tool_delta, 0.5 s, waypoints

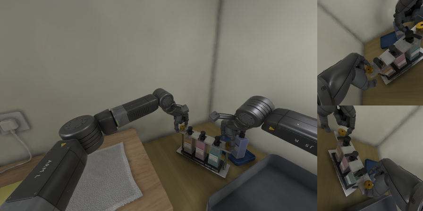R 264 369 414, 1 100 -1, 14 1 99, 34, tips 6 9 124, 15 74 125, 6 43 74, -10 40 66, -22 39 59. L 92 367 527, 0 100 0, -75 0 -66, 29, tips 14 -19 124, 13 -84 126, 7 -44 74, -10 -40 66, -22 -39 59. Base. Head 25 14. Camera 1293, -3 40 92, 100 7 0

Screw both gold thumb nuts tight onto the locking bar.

R491481499499500468489t510510501i500500500m500500500r500500500l500500500 L495482500499500468495t501500500i502510500m500500500r500500500l501500499 B500500501 E499500
